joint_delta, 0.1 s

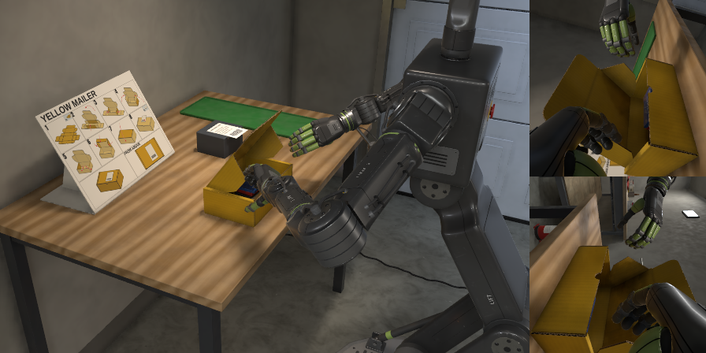R joints 31 66 -68 129 -8 -19 9, 417 -129 923, 80 11 -60, 4 97 23, 50, tips 15 14 124, 21 79 125, 4 79 125, -13 80 121, -27 82 109. L joints 30 73 -64 127 -3 -11 23, 422 169 926, 69 -14 -71, -19 91 -37, 62, tips 15 -8 124, 21 -85 125, 4 -85 125, -13 -86 122, -27 -87 109. Torso joints 459. Base. Camera -127 1270 1655, 37 -79 -48, -90 -43 1

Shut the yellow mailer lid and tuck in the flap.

R530528486501564517517500t500500500i500500500m500500500r500500500l500499500 L555533463495589517528499t500500500i500500500m500500500r500500500l499500500 B500500500
